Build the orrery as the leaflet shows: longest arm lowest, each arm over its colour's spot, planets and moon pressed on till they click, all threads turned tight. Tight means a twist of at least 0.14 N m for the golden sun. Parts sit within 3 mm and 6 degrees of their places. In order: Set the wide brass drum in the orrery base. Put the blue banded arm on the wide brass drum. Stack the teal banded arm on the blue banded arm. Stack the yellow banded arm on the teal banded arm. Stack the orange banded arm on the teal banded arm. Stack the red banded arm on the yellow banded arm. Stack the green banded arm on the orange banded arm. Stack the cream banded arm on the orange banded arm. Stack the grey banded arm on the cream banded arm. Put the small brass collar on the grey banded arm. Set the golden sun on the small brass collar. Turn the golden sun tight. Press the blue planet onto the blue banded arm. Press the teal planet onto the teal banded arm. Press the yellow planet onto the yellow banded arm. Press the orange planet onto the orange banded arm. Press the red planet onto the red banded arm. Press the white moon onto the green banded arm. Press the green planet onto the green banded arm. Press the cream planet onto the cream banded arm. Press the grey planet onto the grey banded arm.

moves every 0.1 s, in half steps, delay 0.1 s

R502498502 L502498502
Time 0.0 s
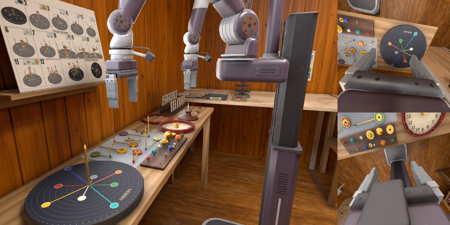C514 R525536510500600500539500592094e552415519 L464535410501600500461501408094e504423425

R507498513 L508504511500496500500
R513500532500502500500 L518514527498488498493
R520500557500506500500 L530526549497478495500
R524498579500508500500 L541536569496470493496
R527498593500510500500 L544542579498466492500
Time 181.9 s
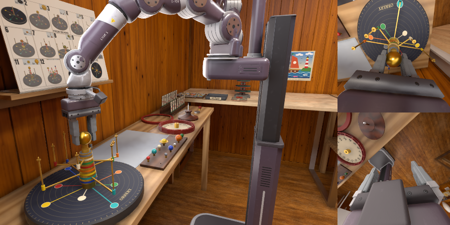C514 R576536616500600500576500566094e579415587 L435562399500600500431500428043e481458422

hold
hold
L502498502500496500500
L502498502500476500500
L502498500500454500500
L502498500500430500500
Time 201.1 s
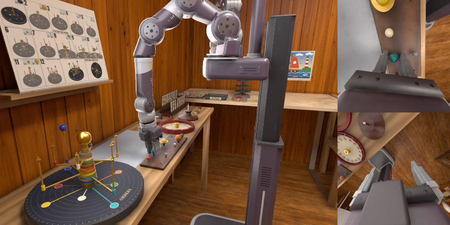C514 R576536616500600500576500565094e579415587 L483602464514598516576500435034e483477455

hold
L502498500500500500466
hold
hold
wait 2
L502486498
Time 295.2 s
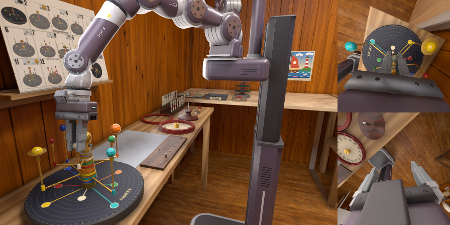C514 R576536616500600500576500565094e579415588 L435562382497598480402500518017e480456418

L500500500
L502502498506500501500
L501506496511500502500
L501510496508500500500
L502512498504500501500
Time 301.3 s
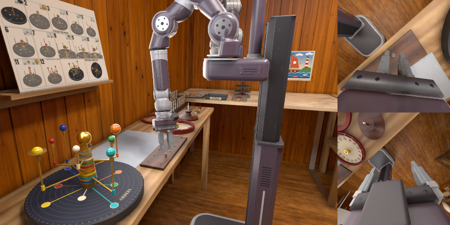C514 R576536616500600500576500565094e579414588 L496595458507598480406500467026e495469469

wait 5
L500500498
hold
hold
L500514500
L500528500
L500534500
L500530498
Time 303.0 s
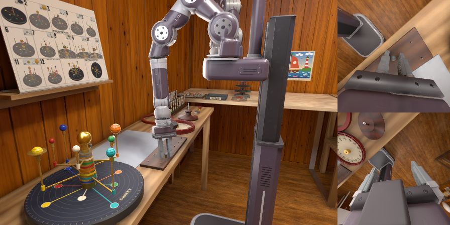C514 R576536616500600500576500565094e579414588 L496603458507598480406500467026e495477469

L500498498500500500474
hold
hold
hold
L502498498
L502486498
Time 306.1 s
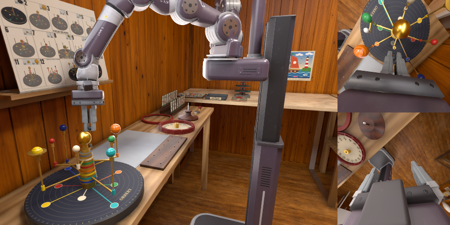C514 R576536616500600500576500565094e579414588 L433559416504598480401500483012e474450438

hold
hold
L504498501
hold
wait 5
L503502485
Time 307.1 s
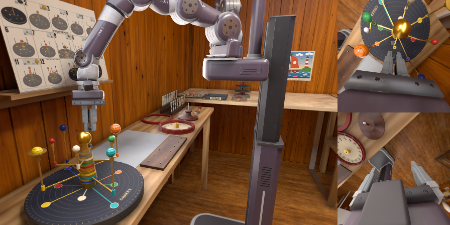C514 R576536616500600500576500566094e579414588 L433559416504598480401500483012e474449438

L506504470
L507508472
L504510481
L502510491498500500500
L502510498
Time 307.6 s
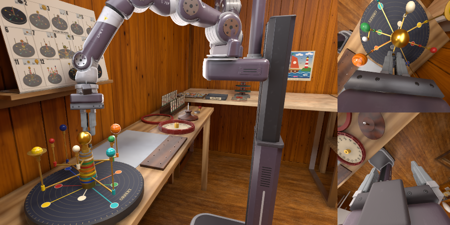C514 R576536616500600500576500565094e579414588 L434562411504598480401500483012e475451435

L502506502
L504502501
L504502501494500501500
L504504501490500500500
L502508502492500500500
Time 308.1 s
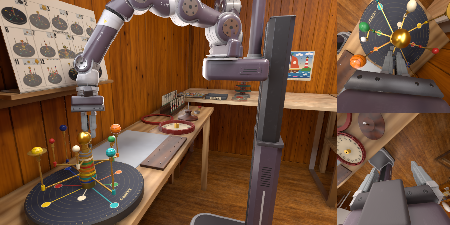C514 R576536616500600500576500565094e579414588 L434563411503597477401499483012e474453436

L502510500496500499500
L502512500
L504516497
L504516497
L504520497
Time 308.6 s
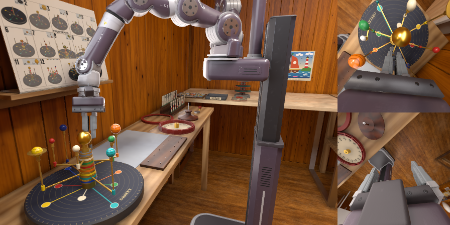C514 R576536616500600500576500565094e579414588 L434564412503596473401499483012e473454437

hold
hold
L503506495504500499500
L503496495508500498500
L503494495512500500500
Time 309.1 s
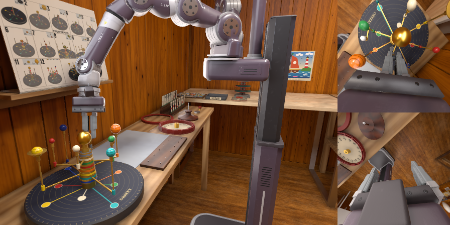C514 R576536616500600500576500565094e579414588 L434564412503597475401499483012e474454437

L503492495512500500500
L505490495508500500500
L504488497506500501500
hold
hold
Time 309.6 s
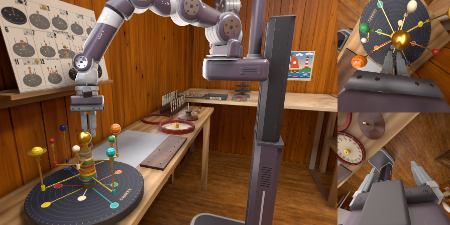C514 R576536616500600500576500565094e579414588 L434563411503599483401501483012e475452434

hold
L502498500496500501500
L500502502492500502512
hold
L502502502
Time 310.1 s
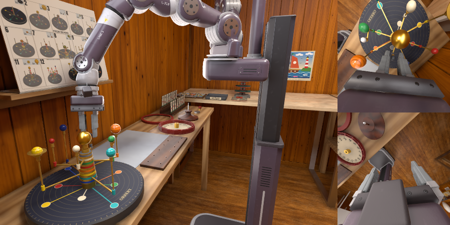C514 R576536616500600500576500565094e579414588 L434563411503598480401499483024e475452434

hold
L504498499
L504484501500500498500
L505470505500500498510
L510466520
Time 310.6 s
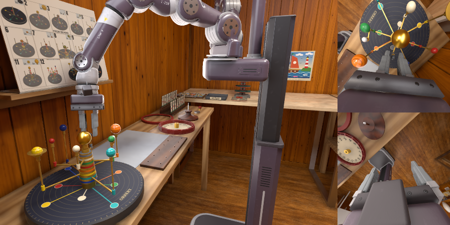C514 R576536616500600500576500565094e579414588 L434561411504598480401500483024e475452435

L517464535500500500520
L525454552
L529444563500500500515
L532442567
L532446565502500500507
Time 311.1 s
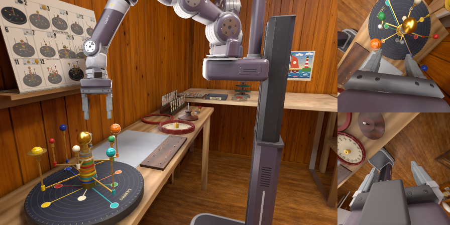C514 R576536616500600500576500565094e579414588 L439549424503598479401500484064e478439442

L525456552
L517470535
L510484518
hold
hold
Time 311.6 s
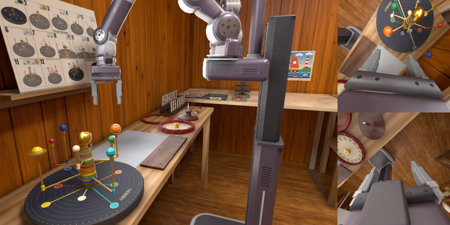C514 R576536616500600500576500565094e579414588 L444541434503598479401500483071e484429450

hold
hold
hold
hold
hold
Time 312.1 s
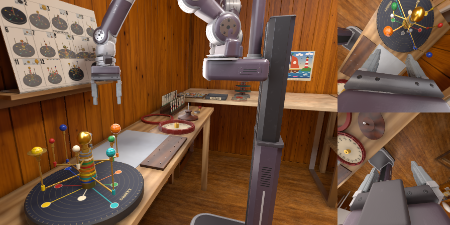C514 R576536616500600500576500565094e579414588 L444541434503598480401500483071e484429450

hold
hold
hold
hold
hold
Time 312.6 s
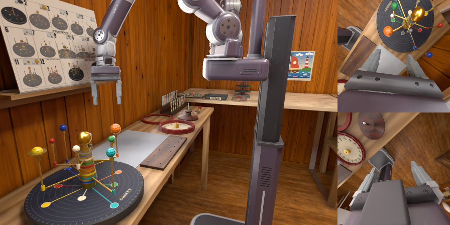C514 R576536616500600500576500565094e579414588 L444541434503598480401500483071e483429450

done
